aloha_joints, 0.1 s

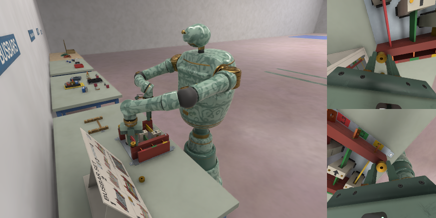R joints 70 36 -83 121 -149 114 85, 361 -122 956, 0 0 -100, -64 -77 0, 28. L joints 92 15 -106 66 -111 87 -89, 556 98 955, 0 0 -100, -91 41 0, 27. Torso joints 387. Base. Camera 785 874 1532, -43 -79 -43, -88 48 -2
[1.603, 0.258, -1.853, 1.147, -1.941, 1.523, -1.553, 0.25, 1.219, 0.634, -1.445, 2.107, -2.604, 1.996, 1.480, 0.25, 0.387, 0.000, 0.000, 0.000]

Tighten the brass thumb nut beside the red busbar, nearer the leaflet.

[1.616, 0.253, -1.887, 1.150, -1.904, 1.493, -1.986, 0.16, 1.206, 0.631, -1.441, 2.108, -2.618, 2.003, 1.922, 0.16, 0.388, 0.000, 0.000, 0.000]
